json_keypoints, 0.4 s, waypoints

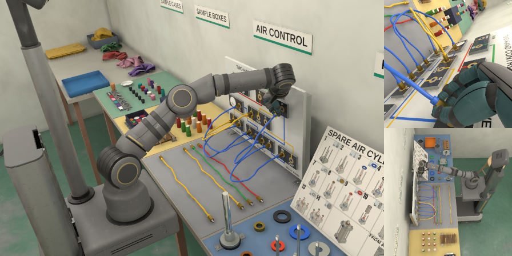R 641 33 268, 34 0 -94, 1 100 0, 8, tips 14 29 104, 18 50 105, 4 50 104. Base. Camera -82 -921 881, 34 81 -48, 89 -44 -12
{"arm": {"points": [599.9, 33.1, 381.2, 640.5, 18.3, 268.3, 640.7, 46.7, 268.2], "thumb": [14.1, 29.0, 104.3], "index": [17.9, 49.8, 105.0], "middle": [3.8, 50.0, 104.4]}, "base": [0.0, 0.0, 0.000]}

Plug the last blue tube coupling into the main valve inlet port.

{"arm": {"points": [599.4, 31.5, 383.8, 640.0, 21.0, 270.9, 640.2, 41.0, 270.9], "thumb": [12.9, 35.7, 102.4], "index": [16.9, 42.8, 103.0], "middle": [3.8, 49.1, 104.4]}, "base": [0.1, 0.0, 0.000]}
